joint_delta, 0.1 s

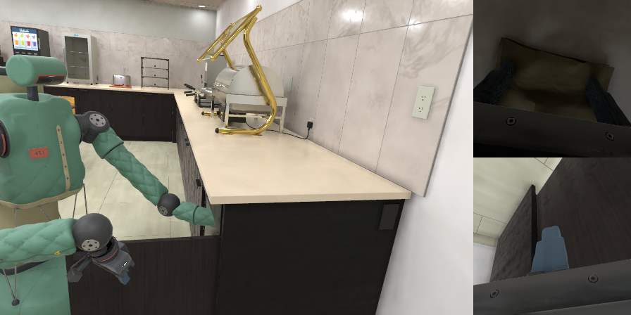R joints 69 44 -67 95 92 -81 -46, 829 -165 669, -2 41 -91, -100 -5 0, 0. L joints 43 16 1 52 -11 -68 -139, 1027 587 418, 38 43 -82, 75 -67 0, 93. Torso joints 386. Camera 1428 -616 1248, -49 83 -28, 85 53 8

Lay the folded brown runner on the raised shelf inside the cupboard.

L499500498500497501502501
